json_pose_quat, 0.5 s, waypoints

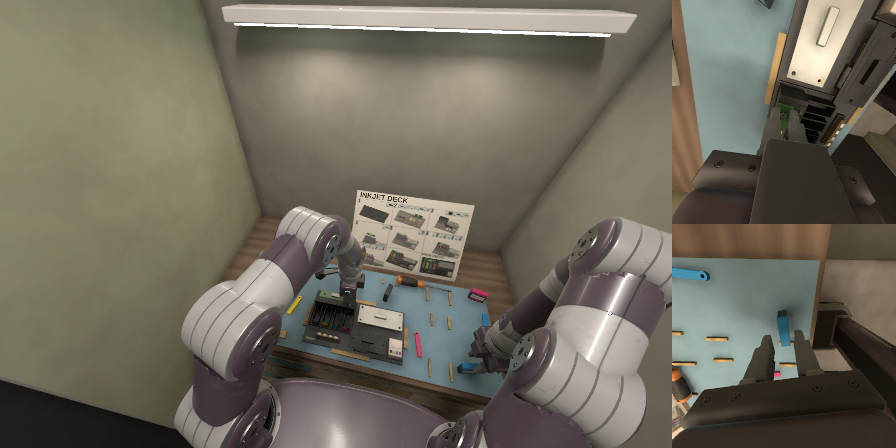R 305 -325 98, 0 0 -100, -99 -16 0, 30. L 437 51 96, 0 1 -100, -100 -5 0, 12. Base. Camera 23 13 838, 70 13 -70, 18 -98 0
{"right": {"position": [0.305, -0.325, 0.098], "rotation": [0.000, 0.762, -0.648, -0.001], "gripper": 0.030}, "left": {"position": [0.437, 0.051, 0.096], "rotation": [0.002, -0.725, 0.689, 0.003], "gripper": 0.012}, "base": [0.000, 0.000, 0.000]}

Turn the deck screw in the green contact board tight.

{"left": {"rotation": [0.003, -0.977, 0.213, 0.002]}}
